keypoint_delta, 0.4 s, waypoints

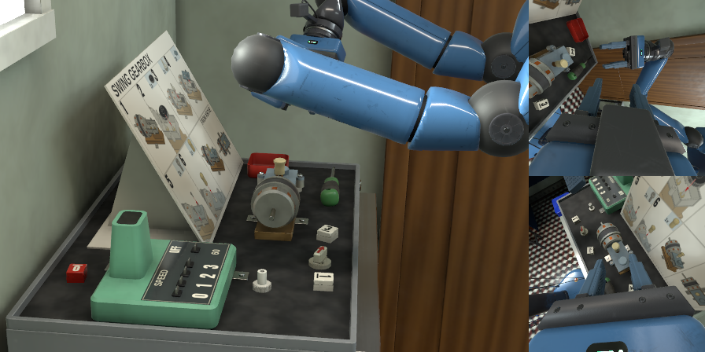R 65 411 1462, -30 72 -62, -90 0 44, 43. L 55 337 1330, 25 32 91, 41 -89 20, 52. Base. Camera 596, 1 35 94, 100 -2 0

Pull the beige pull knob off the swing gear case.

R500534494500499500500499500 L500500502499501500499501499
